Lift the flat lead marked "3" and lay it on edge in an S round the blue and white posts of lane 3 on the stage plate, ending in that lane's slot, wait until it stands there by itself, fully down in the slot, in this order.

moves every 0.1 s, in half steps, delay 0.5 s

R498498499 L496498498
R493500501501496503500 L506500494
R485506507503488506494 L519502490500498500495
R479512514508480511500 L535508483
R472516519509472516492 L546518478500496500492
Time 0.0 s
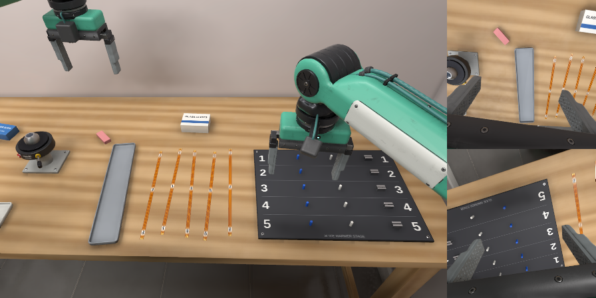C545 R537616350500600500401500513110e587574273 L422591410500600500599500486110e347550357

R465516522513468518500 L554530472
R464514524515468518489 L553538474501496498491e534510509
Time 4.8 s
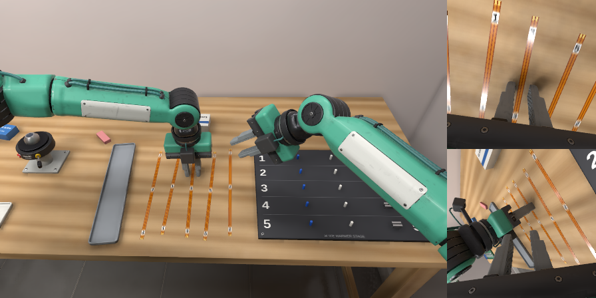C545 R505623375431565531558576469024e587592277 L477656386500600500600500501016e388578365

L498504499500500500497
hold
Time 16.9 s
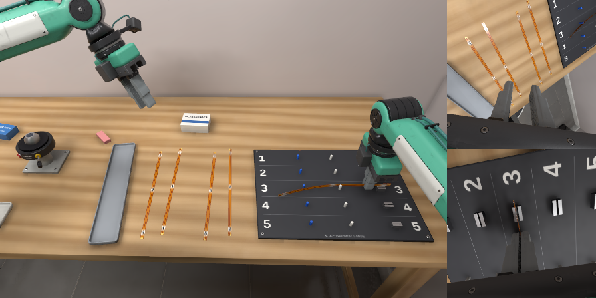C545 R587652371505600500498500400001e587595278 L456602390541589480571455445024e349571364

R497500496
R499502497501500503500
R498504499502500505500
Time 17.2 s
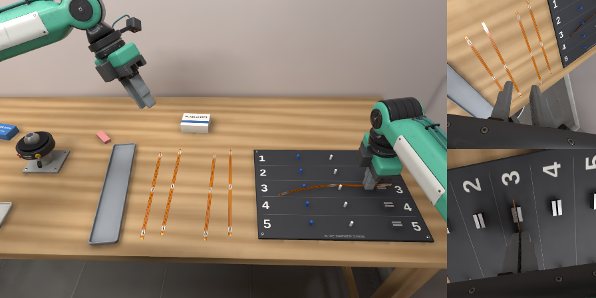C545 R587652371505600500498500400001e587595278 L456602389541589480571455445024e349571364

R498506499501500507500
R498506499
R498504499
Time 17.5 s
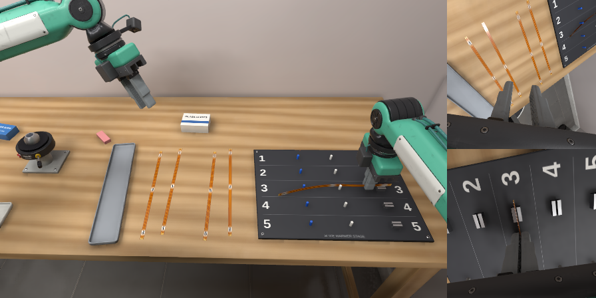C545 R587652371505600500498500400001e587596278 L456602389541589480571455445024e349571364

hold
R496500498500502500500
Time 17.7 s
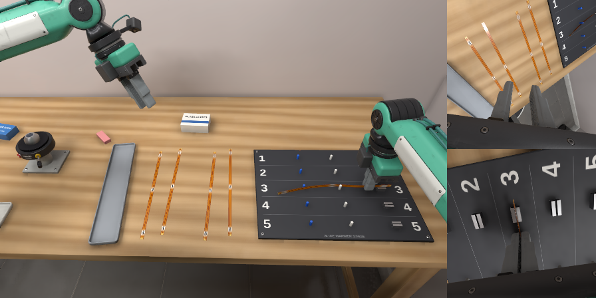C545 R587653371503600500498500400001e587596277 L456602389541589480571455445024e349571364

R496498498
hold
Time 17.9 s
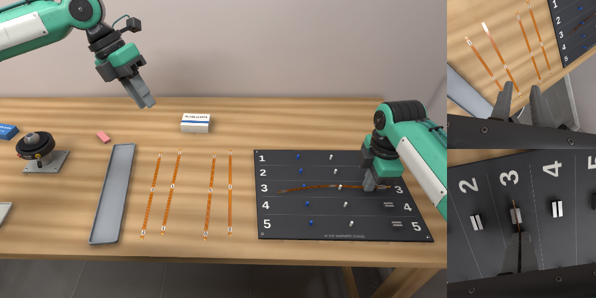C545 R587654371501600500498500400001e587596277 L457602389541589480571455445024e349571364

hold
hold
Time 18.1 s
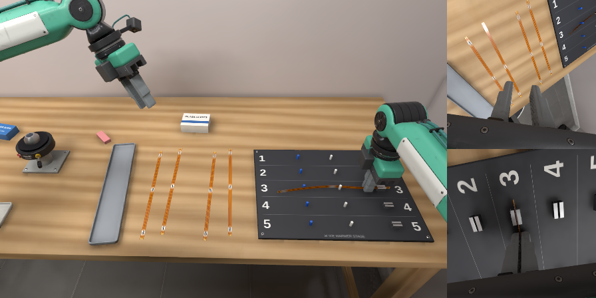C545 R587654371501600500499500400001e587596277 L456602390541589480571455445024e349571364

R499496497500500500517
hold
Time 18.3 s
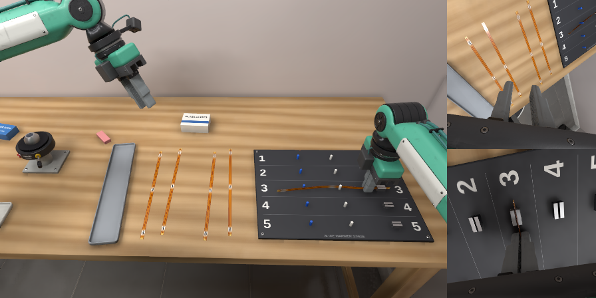C545 R587655371501600500498500400001e587596277 L456602389541589480571455445024e349571364

R498498499
hold
R498492499
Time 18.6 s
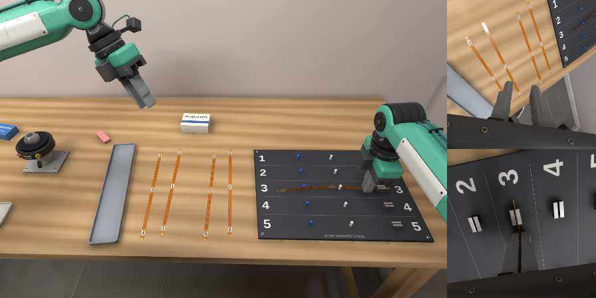C545 R587655371501600500498500400001e587596277 L456602389541589480571455445024e349571364

R499482497
R496466498500500500508
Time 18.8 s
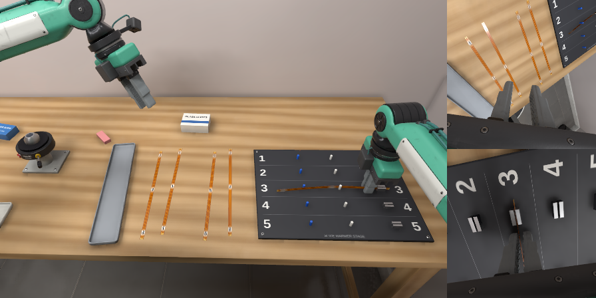C545 R587654370500600500498500400018e587596277 L456602389541589480571455445024e349571364

R496448498
R498428499500500500515e499480506
R498416499e499474506
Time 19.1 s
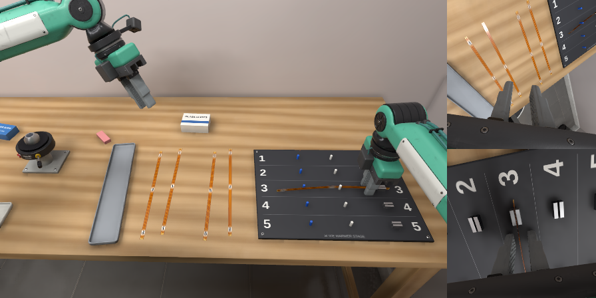C545 R587655371500600500498500400018e587596278 L456602390541589480571455445024e349571364

R498412499500500500506
R496418498
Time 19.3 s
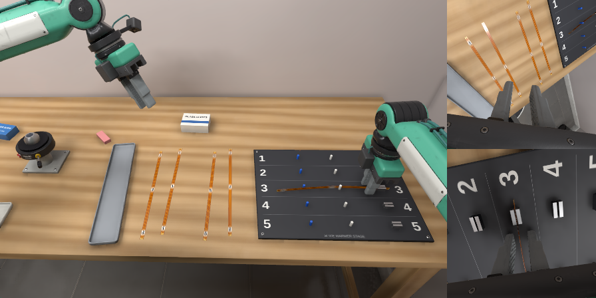C545 R587651370500600500498500400019e587596277 L457602389541589480571455445024e349571364

R496430498
R496452498
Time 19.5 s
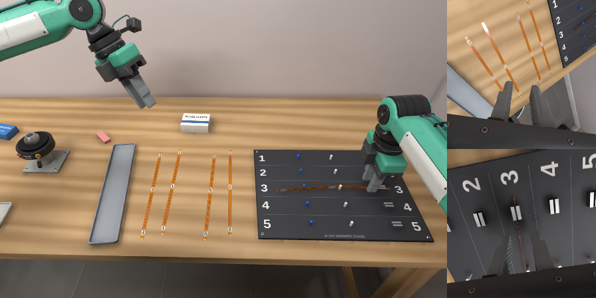C545 R587645371500600500498500400034e587594277 L457602389541589480571455445024e349571364

R498472499
R498488499
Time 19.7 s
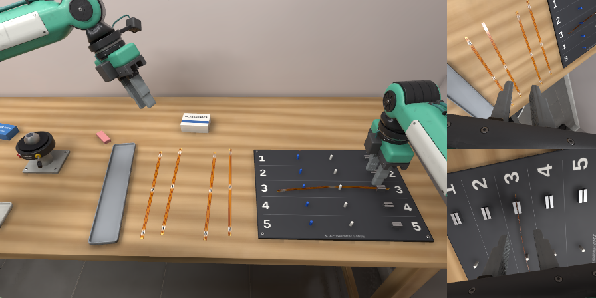C545 R587638371500600500498500400040e587591278 L456602389541589480571455445024e349571364

hold
hold
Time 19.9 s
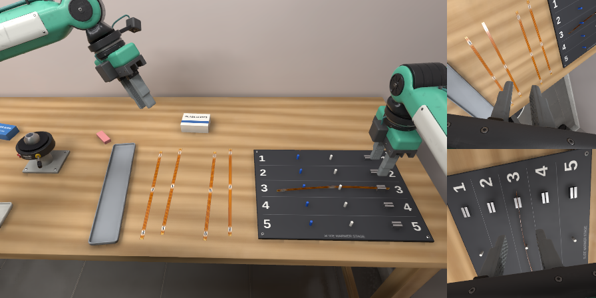C545 R587628371500600500498500400040e587589279 L456602389541589480571455445024e349571364

hold
hold
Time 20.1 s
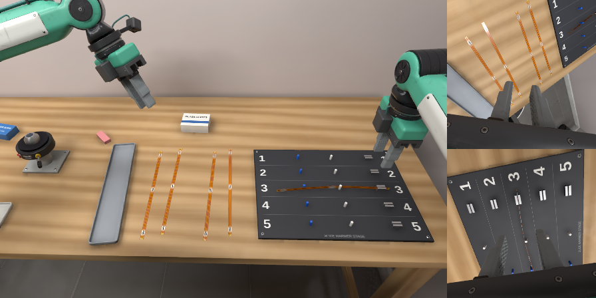C545 R587625371500600500498500400040e587588279 L456602389541589480571455445024e349571364

hold
hold
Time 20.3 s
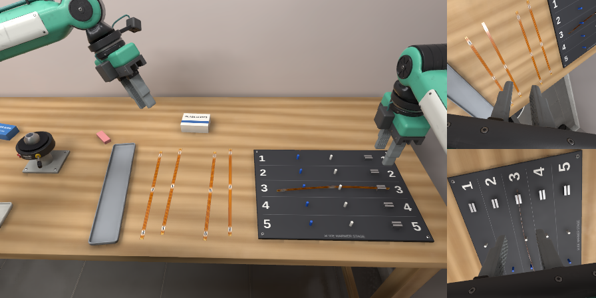C545 R587625371500600500498500400040e587588279 L457602390541589480571455445024e349571364

hold
hold
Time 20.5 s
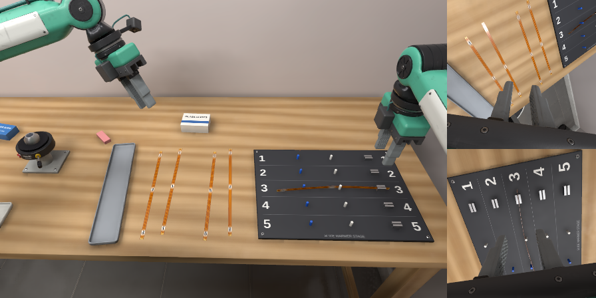C545 R587625371500600500498500400040e587588280 L457602389541589480571455445024e349571364

hold
hold
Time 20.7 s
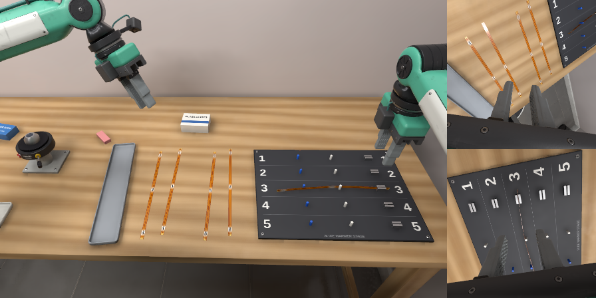C545 R587625371500600500498500400040e587588280 L456602389541589480571455445024e349571364

hold
hold
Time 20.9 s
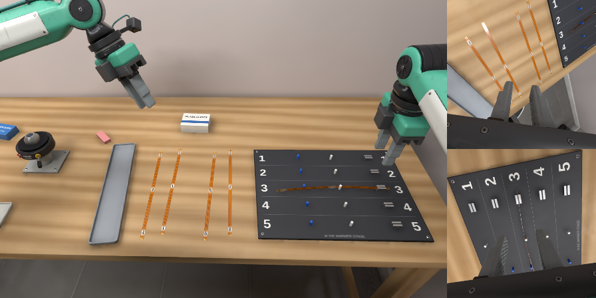C545 R587625371500600500498500400040e587588280 L456602389541589480571455445024e349571364

hold
hold
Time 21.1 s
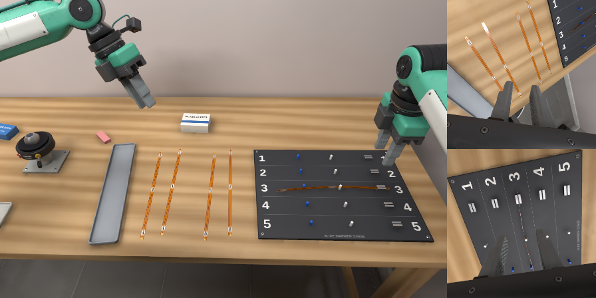C545 R587625371500600500498500400040e587588280 L456602389541589480571455445024e349571364

hold
hold
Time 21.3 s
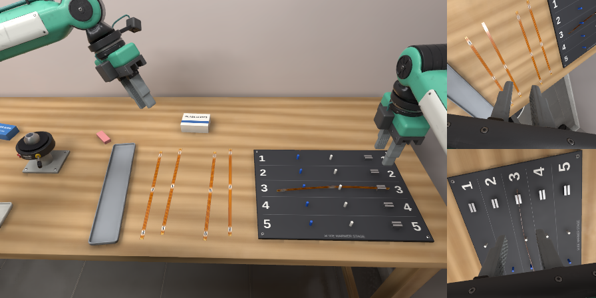C545 R587625371500600500498500400040e587588280 L456602389541589480571455445024e349571364

hold
hold
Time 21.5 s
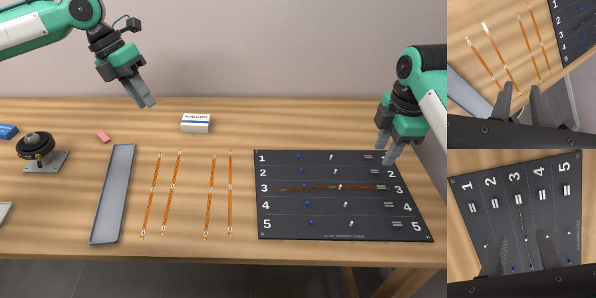C545 R587625371500600500498500400040e587588280 L456602389541589480571455445024e349571364

hold
hold
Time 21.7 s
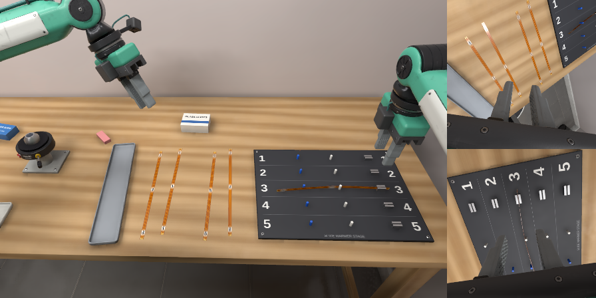C545 R587625371500600500498500400040e587588280 L456602389541589480571455445024e349571364

hold
hold
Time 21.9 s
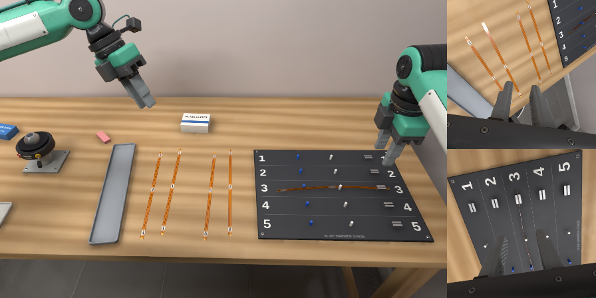C545 R587625371500600500498500400040e587588280 L456602389541589480571455445024e349571364

hold
hold
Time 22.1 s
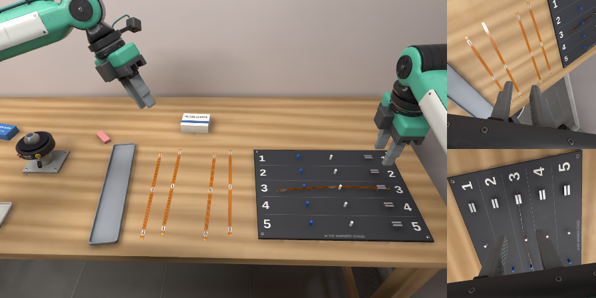C545 R587625371500600500498500400040e587588280 L456602389541589480571455445024e349571364

hold
hold
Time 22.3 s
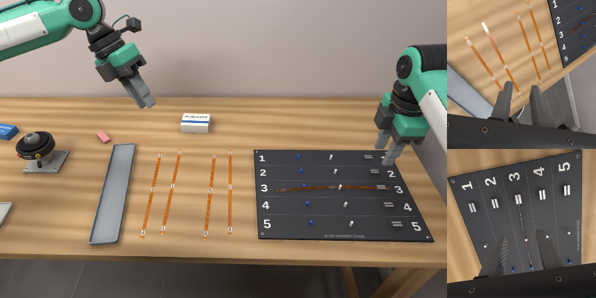C545 R587625371500600500498500400040e587588280 L456602389541589480571455445024e349571364

hold
hold
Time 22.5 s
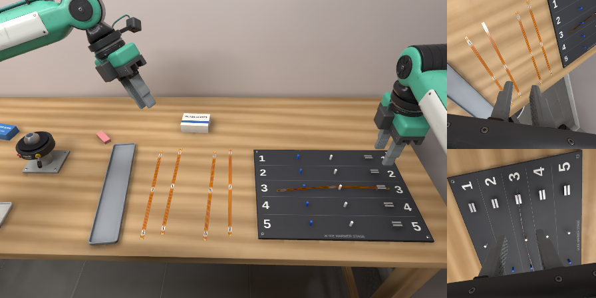C545 R587625371500600500498500400040e587588280 L456602389541589480571455445024e349571364

hold
hold
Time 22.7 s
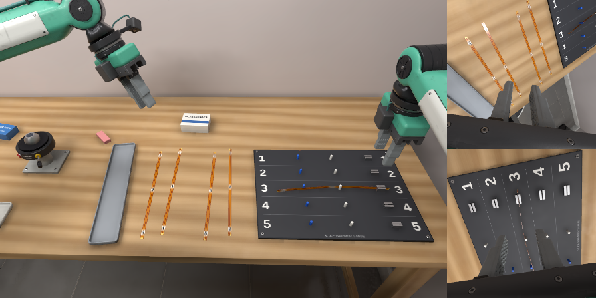C545 R587625371500600500498500400040e587588280 L456602389541589480571455445024e349571364

hold
hold
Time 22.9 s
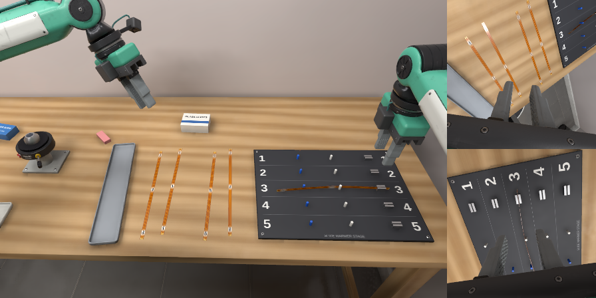C545 R587625371500600500498500400040e587588280 L456602389541589480571455445024e349571364

hold
hold
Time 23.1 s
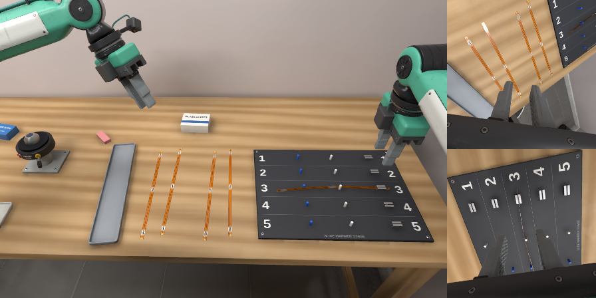C545 R587625371500600500498500400040e587588280 L456602389541589480571455445024e349571364

hold
hold
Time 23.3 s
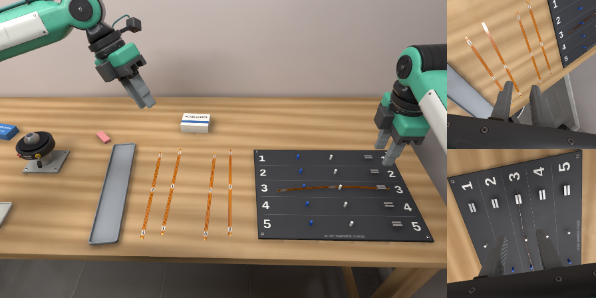C545 R587625371500600500498500400040e587588280 L456602389541589480571455445024e349571364

hold
hold
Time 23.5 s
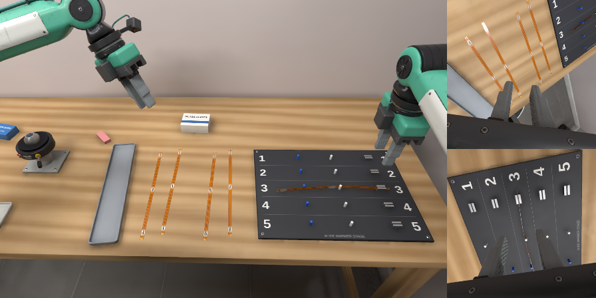C545 R587625371500600500498500400040e587588280 L456602389541589480571455445024e349571364

done
